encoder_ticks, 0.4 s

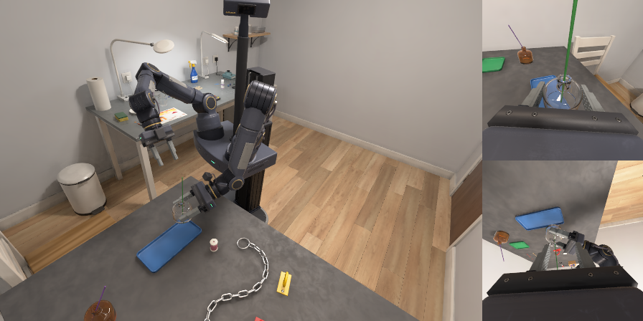R joints -10 57 53 72 147 -59 144, 463 199 250, -6 60 -80, -100 -9 1, 50. L joints 29 28 -10 127 127 53 4, 498 338 123, 92 -18 -35, -19 -98 0, 69. Torso joints 493. Base. Camera 713 896 774, -53 -61 -59, -78 62 6
1936,2702,2655,2868,3718,1381,3683,50,2383,2361,1936,3489,3492,2646,2098,69,493,0,0,2048

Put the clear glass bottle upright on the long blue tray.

1936,2702,2655,2869,3718,1382,3683,50,2356,2489,1944,3385,3631,2654,2046,59,493,0,0,2048
